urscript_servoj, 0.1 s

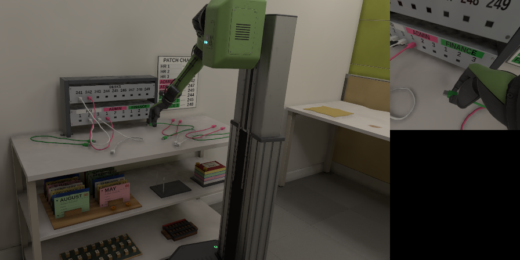R joints -48 59 66 1 130, 179 -619 813, 31 28 -91, 35 -92 -16, 2, tips 15 35 124, 16 59 125, 6 45 63, -10 43 56. Torso joints 832. Base. Camera 612 1155 1352, -35 -89 -30, -94 34 7
servoj([-0.8383, 1.0212, 1.1529, 0.0140, 2.2635])
rq_move(249)
set_thumb([0.015, 0.035, 0.124])
set_index([0.016, 0.059, 0.125])
set_middle([0.006, 0.045, 0.063])
set_ring([-0.010, 0.043, 0.056])
set_torso([0.832])
set_base([0.000, 0.000, 0.0000])

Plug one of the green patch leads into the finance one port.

servoj([-0.8377, 1.0434, 1.3010, -0.3009, 2.4009])
rq_move(255)
set_thumb([0.020, 0.070, 0.107])
set_index([0.023, 0.024, 0.106])
set_base([0.000, 0.000, 0.0005])
